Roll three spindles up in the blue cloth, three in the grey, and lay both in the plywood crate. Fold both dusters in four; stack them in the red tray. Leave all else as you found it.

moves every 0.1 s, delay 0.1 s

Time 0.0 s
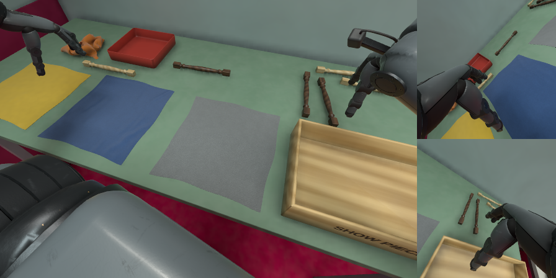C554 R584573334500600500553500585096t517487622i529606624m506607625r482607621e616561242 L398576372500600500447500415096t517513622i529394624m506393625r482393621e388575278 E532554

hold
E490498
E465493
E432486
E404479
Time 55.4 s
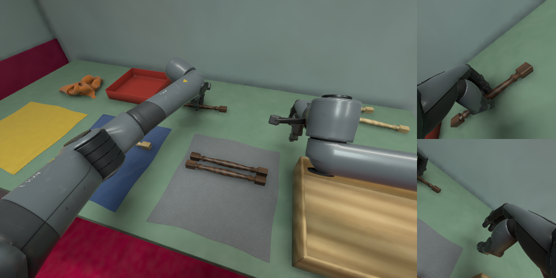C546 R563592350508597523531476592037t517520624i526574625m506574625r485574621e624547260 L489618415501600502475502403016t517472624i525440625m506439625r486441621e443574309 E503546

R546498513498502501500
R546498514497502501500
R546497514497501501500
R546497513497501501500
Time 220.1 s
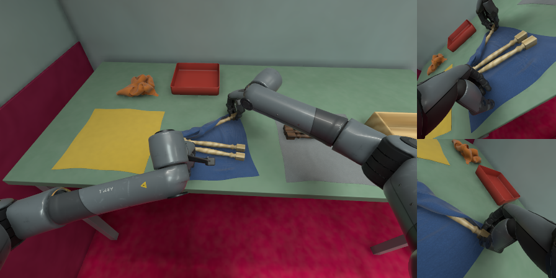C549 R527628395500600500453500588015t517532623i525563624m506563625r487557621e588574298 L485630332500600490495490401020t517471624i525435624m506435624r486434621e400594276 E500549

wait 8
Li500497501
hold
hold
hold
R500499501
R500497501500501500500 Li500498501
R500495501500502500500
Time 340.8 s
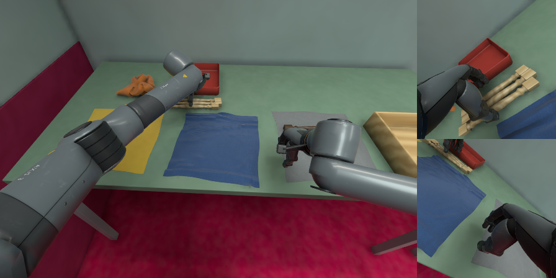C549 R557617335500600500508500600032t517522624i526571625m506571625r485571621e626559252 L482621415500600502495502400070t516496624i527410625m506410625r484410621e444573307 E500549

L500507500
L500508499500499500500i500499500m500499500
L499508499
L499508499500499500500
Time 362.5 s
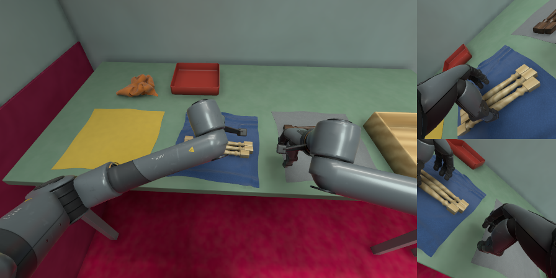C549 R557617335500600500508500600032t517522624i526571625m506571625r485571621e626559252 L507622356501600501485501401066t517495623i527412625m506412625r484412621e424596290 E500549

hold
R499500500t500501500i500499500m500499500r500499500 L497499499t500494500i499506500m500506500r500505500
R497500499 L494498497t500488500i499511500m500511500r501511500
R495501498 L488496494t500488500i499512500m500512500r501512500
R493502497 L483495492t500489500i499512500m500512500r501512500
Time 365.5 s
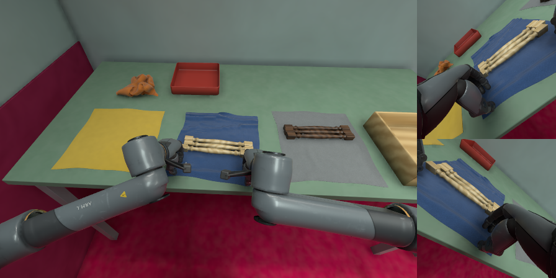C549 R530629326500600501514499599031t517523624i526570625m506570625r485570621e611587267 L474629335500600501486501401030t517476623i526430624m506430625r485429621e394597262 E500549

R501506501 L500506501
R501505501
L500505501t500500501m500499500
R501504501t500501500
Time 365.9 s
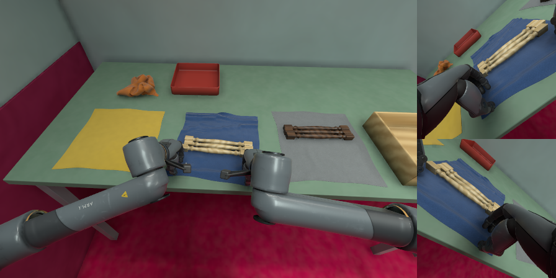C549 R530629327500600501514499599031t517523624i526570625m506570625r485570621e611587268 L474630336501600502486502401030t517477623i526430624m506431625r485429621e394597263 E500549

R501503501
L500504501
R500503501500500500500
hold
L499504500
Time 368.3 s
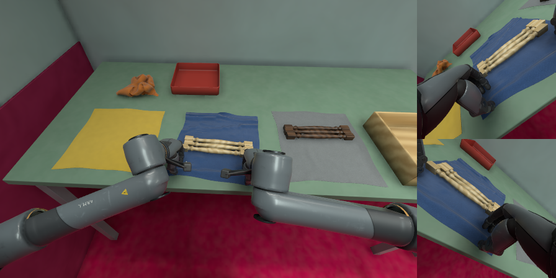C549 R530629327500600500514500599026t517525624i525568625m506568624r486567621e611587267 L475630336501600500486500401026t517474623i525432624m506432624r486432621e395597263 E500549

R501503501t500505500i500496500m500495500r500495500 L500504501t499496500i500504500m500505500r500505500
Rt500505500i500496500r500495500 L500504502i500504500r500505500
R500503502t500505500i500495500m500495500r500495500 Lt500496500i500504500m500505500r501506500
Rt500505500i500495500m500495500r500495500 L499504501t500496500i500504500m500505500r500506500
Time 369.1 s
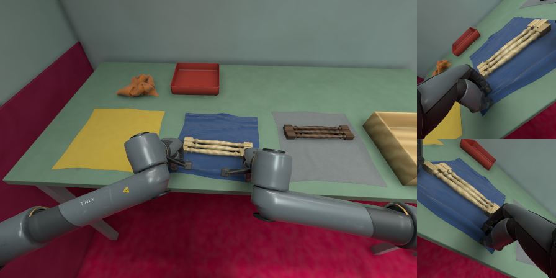C549 R530629328500600500514500599006t516535624i524558625m506556625r487555621e611587268 L475630336500600499486499401007t516466624i525441624m506444625r487446621e395597264 E500549

Rt500507500i499494500m500495500r500495500 Lt501495500i500505500m500505500r500505499
R501503501i499494500m500495500r500495500 L500504502t500495500i500505500m500505500
R501503501t500506500i499494499m500495500 Lt500495500i500505500m500505500
R501504502t500506498m500497499 L499504501t500498500i499506500r500501500
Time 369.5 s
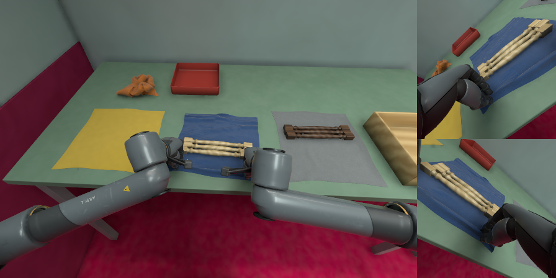C549 R531629328500600500514500599000t517539625i524553626m506552625r487549621e611587268 L475630337500600499486499401000t517463624i524446625m506449625r487452621e395597265 E500549

Rt501512496i499492497m500496498 L499504501t500498499i499506499
R501504501t501516495i499490497m500495498 Lt501491497i500504498m500503498
R501504502m500495498 L500504502t501486496i500505498m500504498
Lt501483496i500505498m500505498
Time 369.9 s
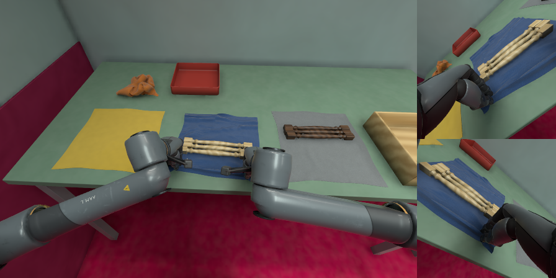C549 R531629329500600500514500599000t516539625i524552625m506550625r487548621e611587268 L475629337500600500486500401000t516464625i524450625m506450625r487453621e395597265 E500549

R501503502i499491497
L499505502t502483495i500505498
R501504502 Lt502483495i500506498m500506497
R501504502 L499504502
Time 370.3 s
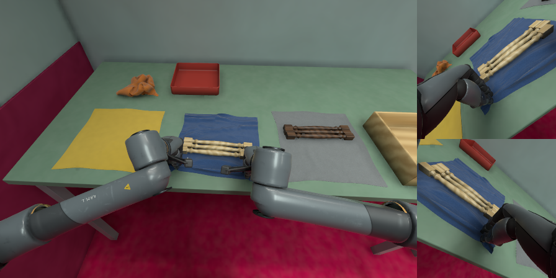C549 R530629329500600500514500599000t516539625i524551625m506550625r487548621e611587268 L475629338500600500486500401000t516463625i524451624m506450626r487453621e396597265 E500549

R502504502 L499504502
R502504502
R502504502 L499504502
R501504502 L499504503
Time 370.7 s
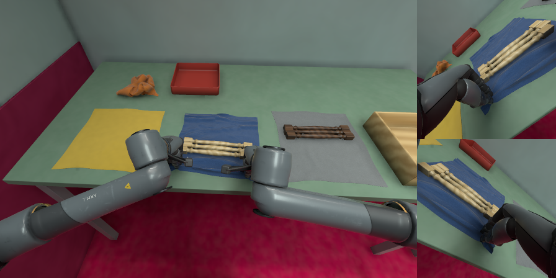C549 R531629330500600500514500599000t516539625i524551625m506550625r487548621e611587268 L475629338500600499486499401000t516463625i524450625m506450626r487453621e396597265 E500549

R501504502
R501504502
R502504502 L500504502
R502504502
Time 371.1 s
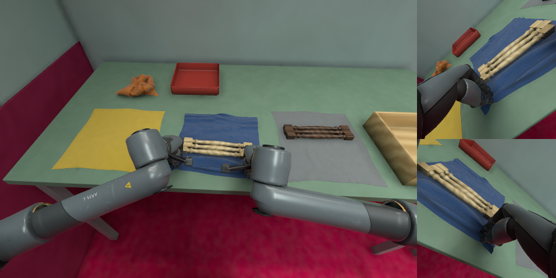C549 R531629330500600500514500599000t516539625i524551625m506550625r487548621e611587269 L475629339500600499486499401000t516463625i524450625m506450626r487453621e396597266 E500549

L499504503
R501504502
L499503502
R501504502 L499504502
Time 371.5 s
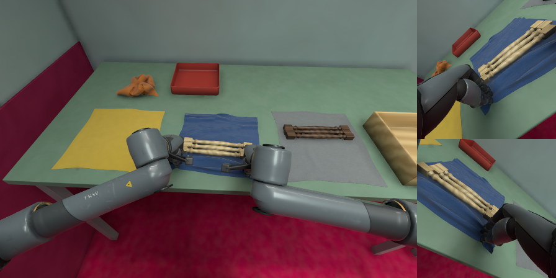C549 R531629331500600500514500599000t516539625i524551625m506550625r487548621e611587269 L475629339500600499486499401000t516463625i524450625m506450626r487453621e396597266 E500549

R502504502 L499504503
R502504502
R502504502 L499504502
L499504502
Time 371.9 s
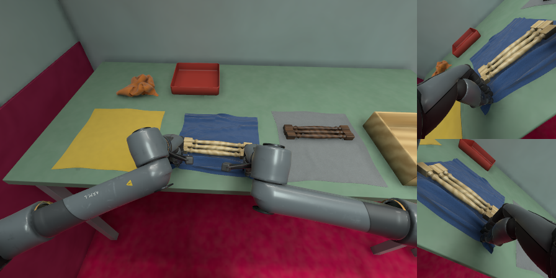C549 R531629331500600500513500599000t516539625i524552625m506550625r487548621e611587269 L475629340500600499486499401000t516463625i524450625m506450626r487453621e396597266 E500549

hold
hold
L499504501
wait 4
R501501502 L499502501
R501499502 L499499502
R501496503 L499497503
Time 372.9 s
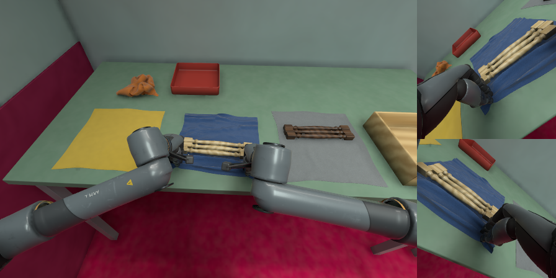C549 R531629332500600500514500599000t516539625i524552625m506550626r487548621e611587269 L475629340500600499486499401000t516462625i524450625m506450626r487453621e397597266 E500549

R501492503 L500494503
R501491502 L500491502
R501492502 L500491502
R500494502t502515495 L500495502
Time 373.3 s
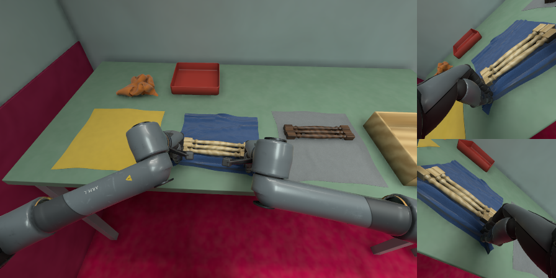C549 R531626332500600500514500599000t516539625i524552625m506550626r487548621e611586269 L475626341500600499486499401000t516462625i524450625m506450626r487453621e397597268 E500549

R500498501
hold
hold
hold
hold
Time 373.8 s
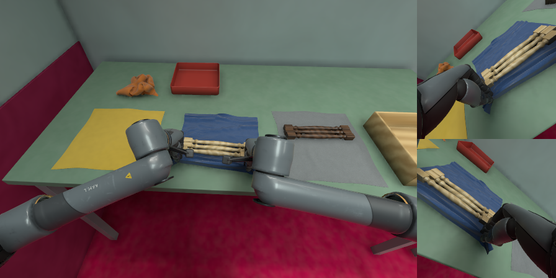C549 R531625333500600500514500599000t516539625i524551625m506550626r487548621e611585270 L476625341500600499486499401000t516462625i524450625m506451626r487453621e397596268 E500549

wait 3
R500499500 L500499500
R500498501 L500498501
R500496503499499500500 L500496502499499500500
R501494504498499500500 L500494502
R501493504498499500500 L500493502498499500500
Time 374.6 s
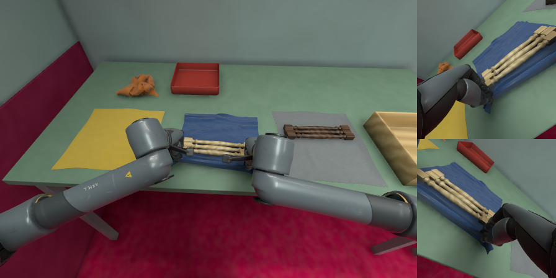C549 R531624333500600499513501599000t516539625i524551625m506550626r487548621e611585270 L476624341500600498487498401000t516462625i524450625m506451625r487453621e397596269 E500549

R501492505497499500500 L500492503497499500500
R501492507496499501500 L501493505496499500500
R501494508495499501500 L501494506496499501500
R501495509495500500500 L501494506495500501500
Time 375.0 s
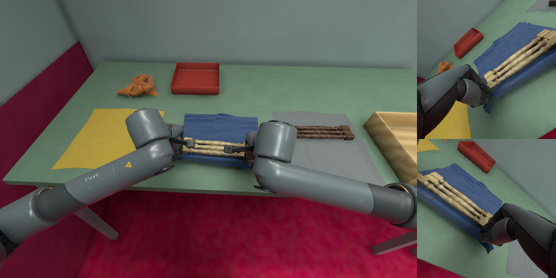C549 R532621336499600495512505599000t516539625i524551625m506550626r487548621e610583272 L476621343500600494488494401000t516462625i524450625m506451625r487453621e399595272 E500549

R501494509495500500500 L500495506494500501500
R500495509494500501500 L500496507494500501500
R501496509493500501500 L501497508494500500500
R502497510493500501500 L501497509493500500500
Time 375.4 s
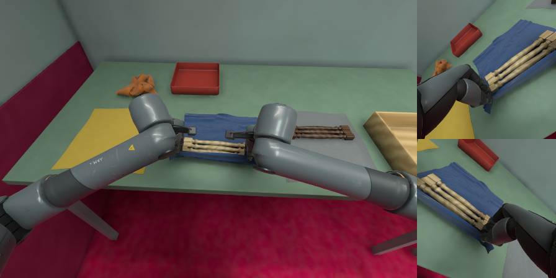C549 R532619339498599486511514598000t516539625i524552625m506550626r487548621e608582276 L476619345498599486489486402000t516462625i524450625m506451625r487453621e402594277 E500549

R501498511493500501500e495494510 L501498509493500501500
R501499511493500501500 L501499509493500501500
R501499510493500501500 L501499509493500501500
R501501510493500500500 L501500509493500501500
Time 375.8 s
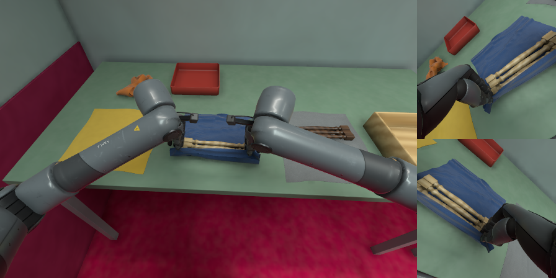C549 R532618343497597475511525596000t516539625i524552625m506550626r487548621e606580280 L476619349498597476489475404000t516462625i524450625m506451625r487453621e406592283 E500549

R501501510494500500500 L501501509493500501500
R501502510494500501500 L501502509493500501500
R501503510494500501500 L501503509494500500500
R501504510494500501500 L500503509494500500500
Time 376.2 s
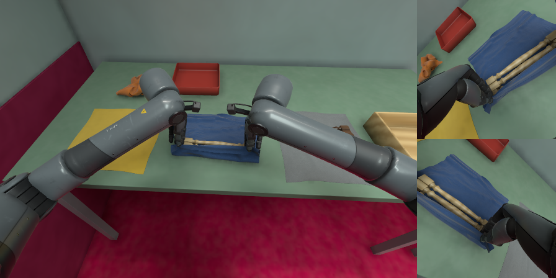C549 R533618347496594465511535593000t516539625i524552625m506550626r487548621e603580284 L477619353496594465490465407000t516462625i524451625m506451625r487453621e410590288 E500549

R501504509494500501500 L501503508494500501500
R501505509495500501500 L501504508495500501500
R501506508496500500500 L501505507496500500500
R501505506497500500500 L501505506497500500500
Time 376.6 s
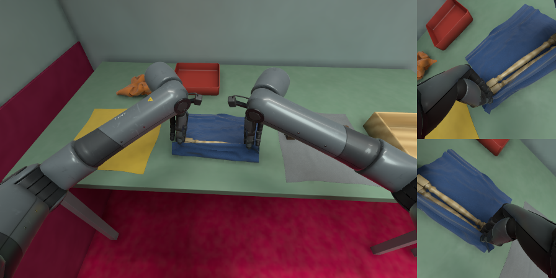C549 R533620351495590457510543590000t516539625i524552625m506550626r487548621e599580288 L477620356495590457490456411000t516462625i524451625m506451625r487453621e414588292 E500549

R500505505498500500500 L500504505498500500500
R500504504499500500500 L500503503
L500502502
R500501500 L500501501
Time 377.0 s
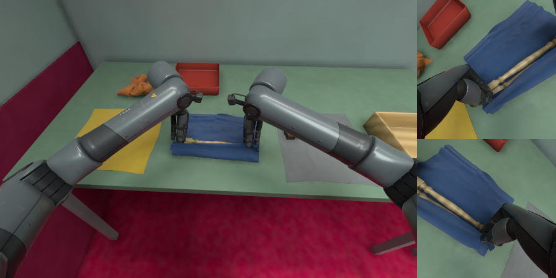C549 R533623354495588454510547588000t516539625i524552625m506550626r487548621e597580289 L477622358495588453490453412000t516459624i524450625m506452625r487453621e416588293 E500549

R500500500
hold
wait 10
L500499500t502489496i500505498m500502498r500499500
R500500500 L501497499502500500500t501496498i500497501m500497499r499494501
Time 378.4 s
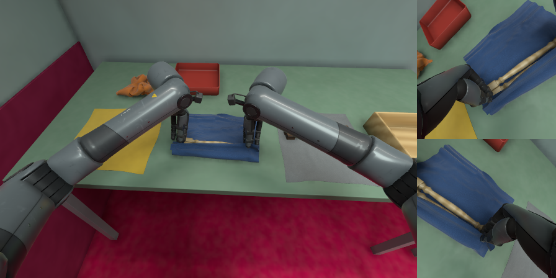C549 R533623354495589454510547588000t516539625i524552625m506550626r487548621e597580289 L477623358495588454490453412000t516459624i524450625m506452625r487453621e416588293 E500549

L501495498504500500500t501505499i501492500m500491501r499489501
R500500500 L500494497506500500500t501507500i501490500m500491501r499489500
R500500501 L501494494509500500500t501507500i501490500m500492500
L502495492510500499500i500495500
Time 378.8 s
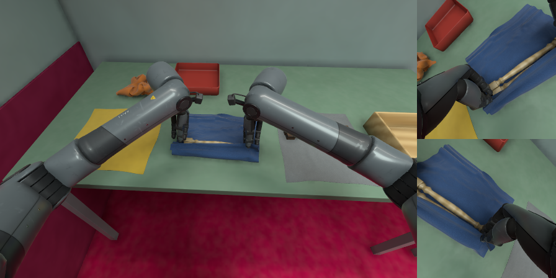C549 R533623354495588454510547588000t516539625i524552625m506550626r487548621e597580289 L477621358495591458490458410001t517462623i524445625m506444625r487443621e415588292 E500549

L503498490510500499500i500499500
L503499489511500499500
R500500501 L504500488511500499500
L503501488511500499500
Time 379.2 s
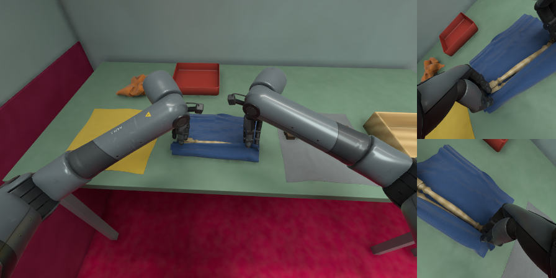C549 R533623354495588454510547588000t516539625i524552625m506550626r487548621e597580289 L479620354497596474489474404009t517466623i525440625m506440624r486440621e410591287 E500549

R500499501 L502502488511500499500e487504486
R500499501 L503502488510500499500
R500500501 L502503489509500499500
L502505490508500499500
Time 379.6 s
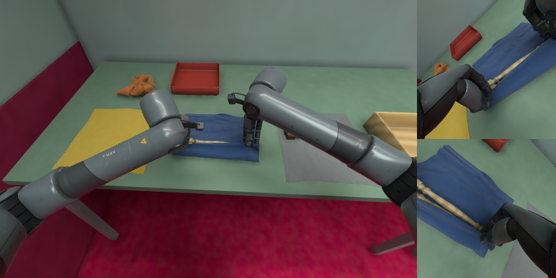C549 R534623355495588454510547588000t516539625i524552625m506550626r487548621e597580290 L480620350498600490489490401009t517466623i525440625m506440624r486440621e405593280 E500549

L501506492506500499500
L501506494504500499500
R500500501 L500505497
L500503499501500500500
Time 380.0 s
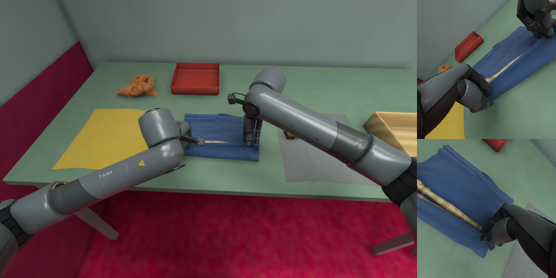C549 R533623355495589454510547588000t516539625i524552625m506550626r487548621e597580290 L481623347500600500489500401009t517466623i525440625m506440624r486440621e402596275 E500549

L500502500
hold
hold
hold
hold
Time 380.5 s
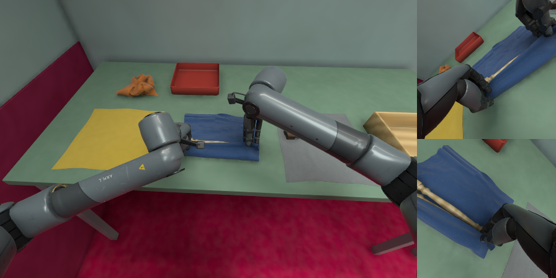C549 R533623355495589454510547588000t516539625i524552625m506550626r487548621e596580290 L481624346500600501489501401009t517466623i525440625m506440624r486440621e402596275 E500549

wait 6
L500500501
L500500504
L501500505
L501500505
L500500506
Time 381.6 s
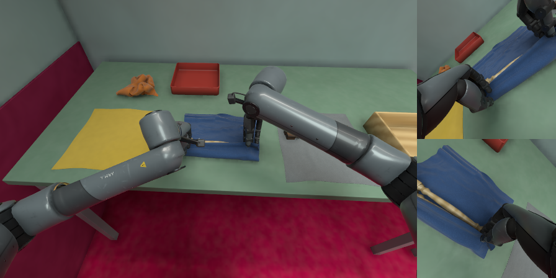C549 R533623355495589454510547588000t516539625i524552625m506550626r487548621e597580290 L481624348500600501489501401009t517466623i525440625m506440624r486440621e402596275 E500549

L500499506
L501499505
L501500505
L500500506
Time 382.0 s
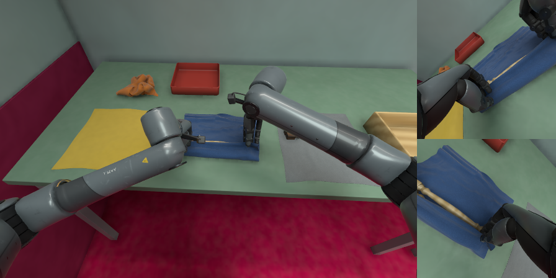C549 R534623355495589454510547588000t516539625i524552625m506550626r487548621e597580290 L481623350500600501489501401009t517466623i525440625m506440624r486440621e403596277 E500549

L500500506
L501500506
L501500505
L500500505
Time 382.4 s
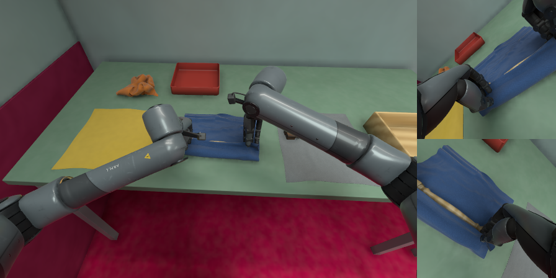C549 R534623355495589454510547588000t516539625i524552625m506550626r487548621e597580290 L481624353500600501489501401009t517466623i525440625m506440624r486440621e404596278 E500549

L500499506
L501499506
L501500505
L500500505
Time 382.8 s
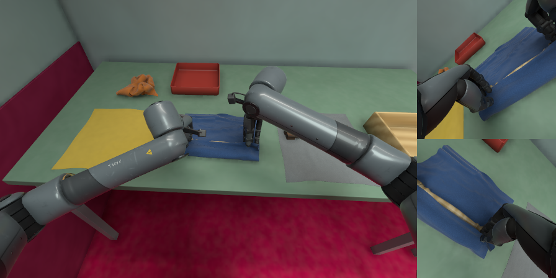C549 R534623355495589454510547588000t516539625i524552625m506550626r487548621e597580290 L482623356500600501489501401009t517466623i525440625m506440624r486440621e405595279 E500549

L500500505
L500500504
L500500502
hold
